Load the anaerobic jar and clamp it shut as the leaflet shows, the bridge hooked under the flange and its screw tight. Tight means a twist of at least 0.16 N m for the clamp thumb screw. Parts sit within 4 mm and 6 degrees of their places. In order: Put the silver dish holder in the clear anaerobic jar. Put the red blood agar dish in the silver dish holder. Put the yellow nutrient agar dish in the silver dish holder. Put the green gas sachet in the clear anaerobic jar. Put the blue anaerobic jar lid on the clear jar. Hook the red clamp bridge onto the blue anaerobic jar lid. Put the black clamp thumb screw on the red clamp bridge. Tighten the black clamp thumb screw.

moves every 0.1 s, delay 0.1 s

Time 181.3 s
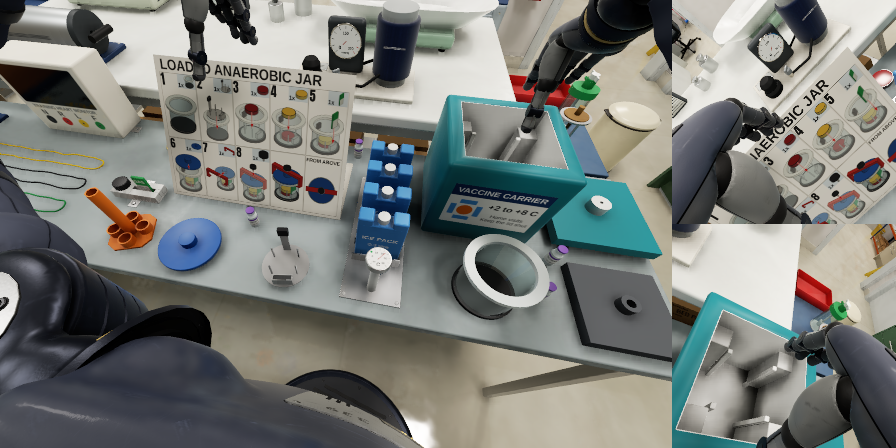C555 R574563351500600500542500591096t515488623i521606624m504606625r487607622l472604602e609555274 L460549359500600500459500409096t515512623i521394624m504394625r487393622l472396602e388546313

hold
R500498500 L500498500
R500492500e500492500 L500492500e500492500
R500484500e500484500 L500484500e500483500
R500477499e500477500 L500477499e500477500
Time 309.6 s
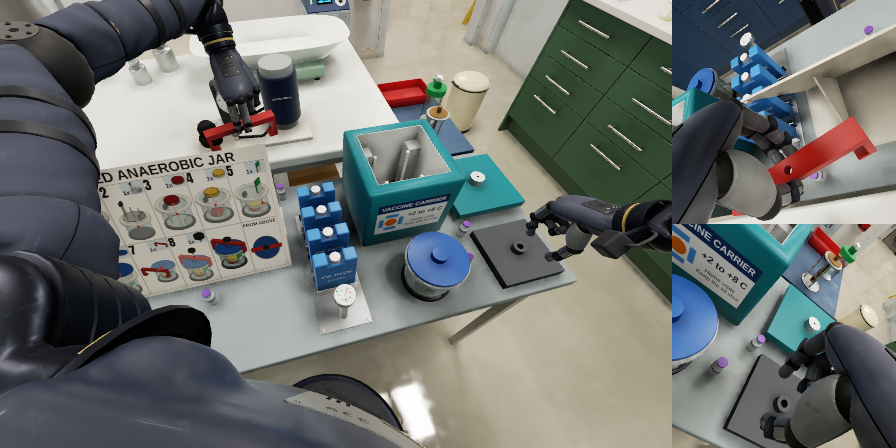C555 R594612318501600500475500597023t515520624i516573626m507543574r490540566l478539560e635546225 L448598388494599510450488586019t515470624i523436625m506436625r490458556l478459551e414543333

L552484502499497500500e530491510
L552486499e530493509
L553488496e528494507
L553488493500500499500e526495505
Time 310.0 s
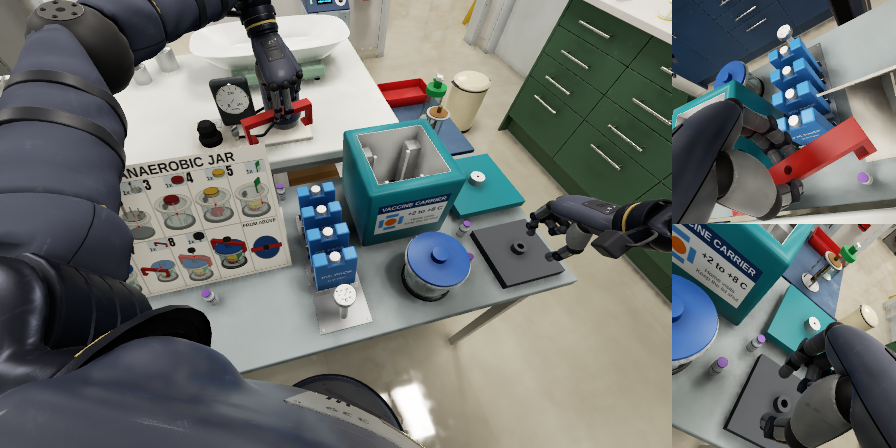C555 R594612318501600500475500597023t515520624i516573626m507543574r490540566l478539560e635546225 L470591388493599509447489584019t515470624i523436625m506436625r490458556l478459551e426540338

L552490489e525496505
L551491485e523495503
L550492480e519494502
L548493477500501499500e518495502
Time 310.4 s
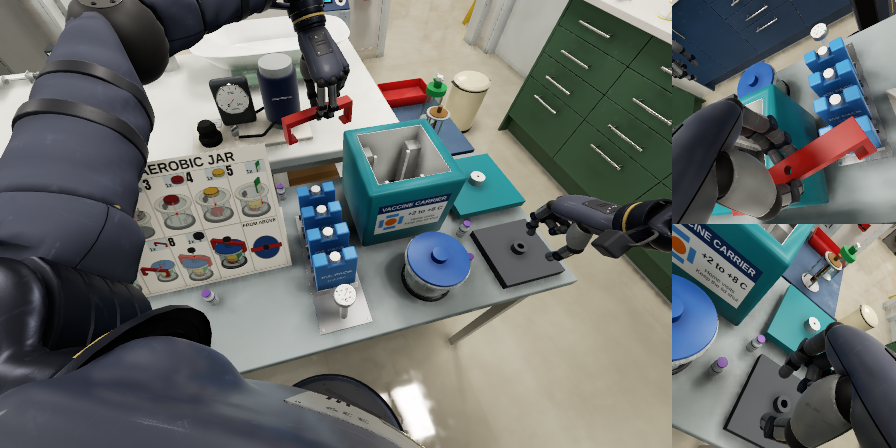C555 R594612318501600500475500597023t515520624i516573626m507543574r490540566l478539560e635546225 L490588384494599508447490584019t515470624i523436625m506436625r490458556l478459551e438537340

L547494473499502499500e518496501
L545495470499502499500e518496501
L543496468500503499500e517497501
L542496466500504499500e518496500
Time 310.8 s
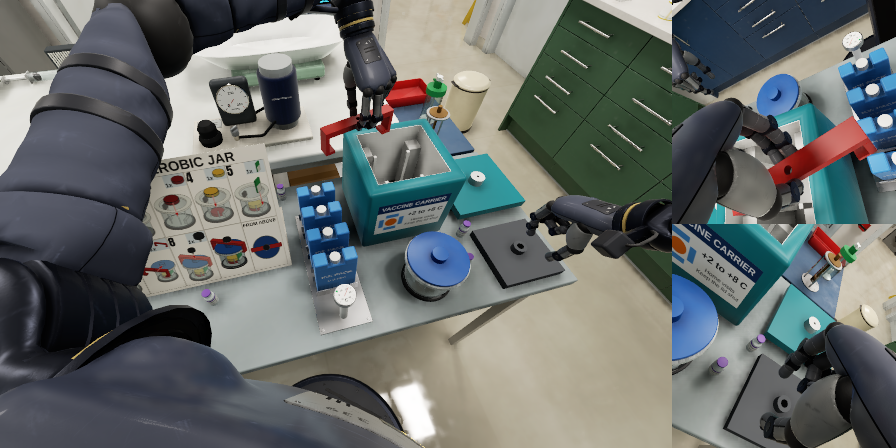C555 R594612318501600500475500597023t515520624i516573626m507543574r490540566l478539560e635546225 L513585372495600508449491586019t515470624i523436625m506436625r490458556l478459551e446535341

L540497463499505499500e518496499
L538499461499506500500e521497499
L535502460499506500500e518498498
L532505458499506499500e519499499
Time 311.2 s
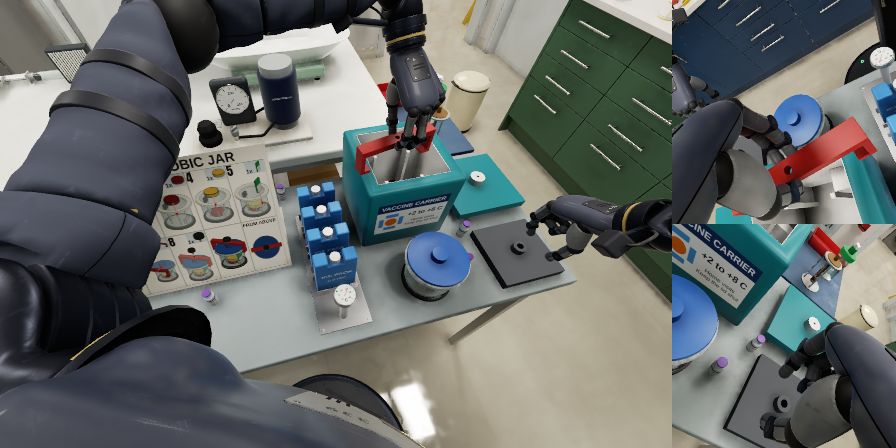C555 R594612318501600500475500597023t515520624i516573626m507543574r490540566l478539560e635546225 L528585358495600508455491589019t515470624i523436625m506436625r490458556l478459551e454534341

L529510457499505499500e517502499
L528514456500505499500e518505499
L525520457500506499500e519508499
L523525459499506499500e520509498
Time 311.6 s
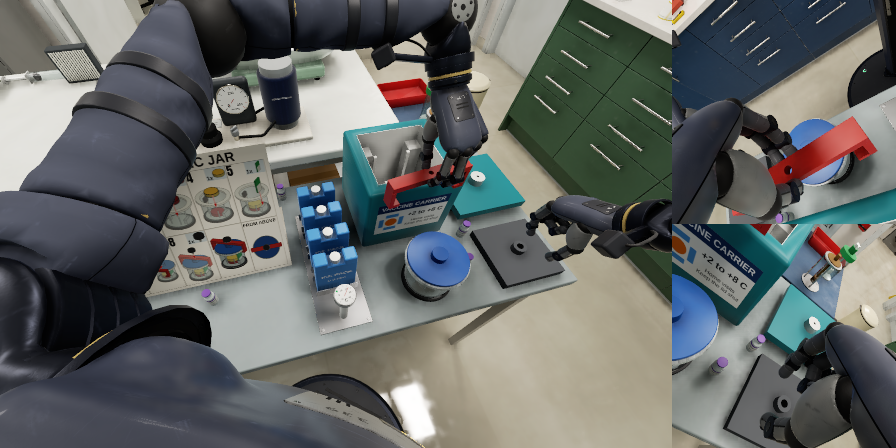C555 R594612318501600500475500597023t515520624i516573626m507543574r490540566l478539560e635546225 L543590337497600508464492593019t515470624i523436625m506436625r490458556l478459551e462535340

L521531462499505500500
L520534464500505500500
L519535464500505500500
L518535465500505499500e523518495
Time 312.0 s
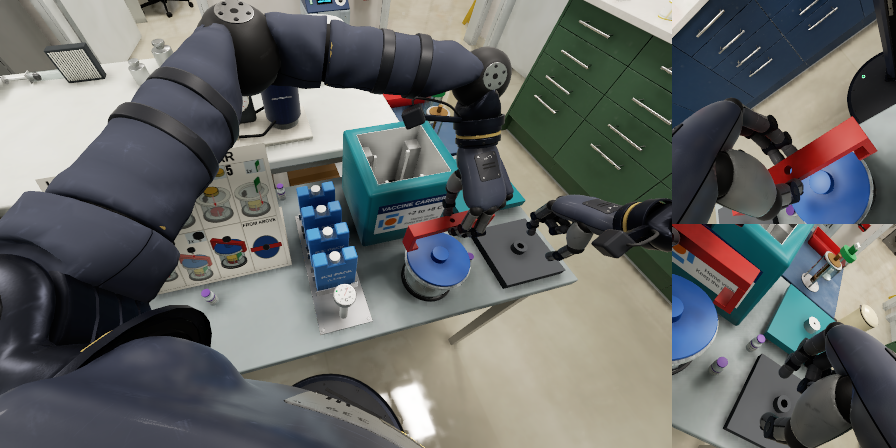C555 R594612318501600500475500597023t515520624i516573626m507543574r490540566l478539560e635546225 L551601323497600507470492595019t515470624i523436625m506436625r490458556l478459551e471540339

L515533468500505499500t503482494m499510495r500499500l500499500e522516494
L513528473500504500500e521513493
L508516485
L502505495500501499500
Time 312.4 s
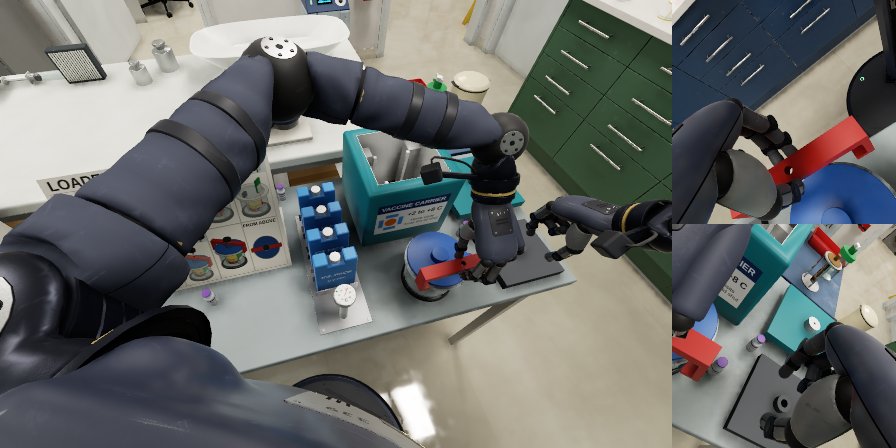C555 R594612318501600500475500597023t515520624i516573626m507543574r490540566l478539560e635546225 L558616309497600507477492597019t515470624i523436625m505437625r490457556l478458551e481547337

hold
hold
hold
Lt501481494m500508496
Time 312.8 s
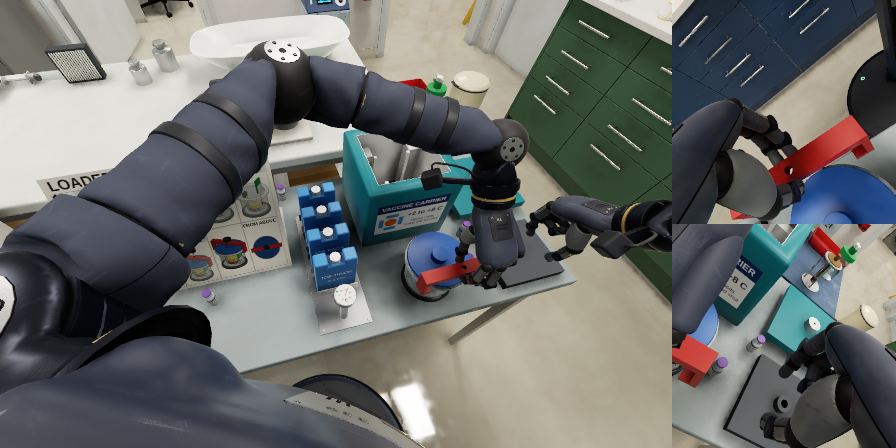C555 R594612318501600500475500597023t515520624i516573626m507543574r490540566l478539560e635546225 L558618308498600507478492597019t516470624i523436625m505437624r490457556l478458551e482548336

L501499500
hold
hold
L500499499
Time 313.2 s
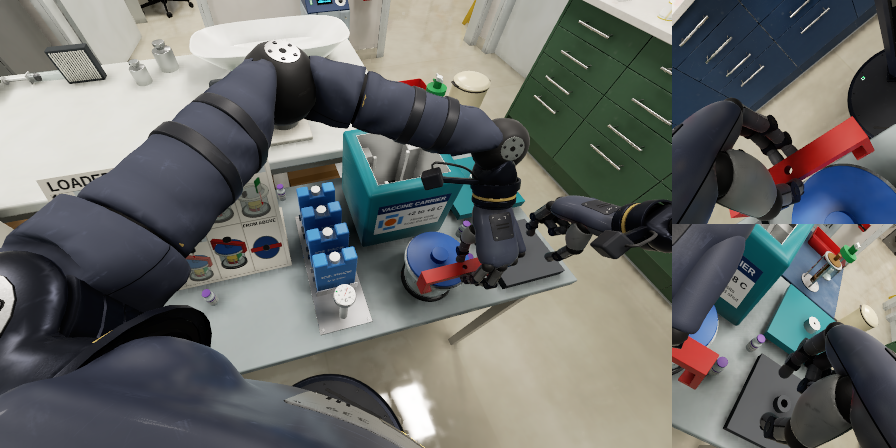C555 R594612318501600500475500597023t515520624i516573626m507543574r490540566l478539560e635546225 L558618308498600507478493597019t515470624i523436625m505436624r490457556l478458551e482548336

hold
hold
L499506499500500502500
L499514498500500504500
L500518498499500504500
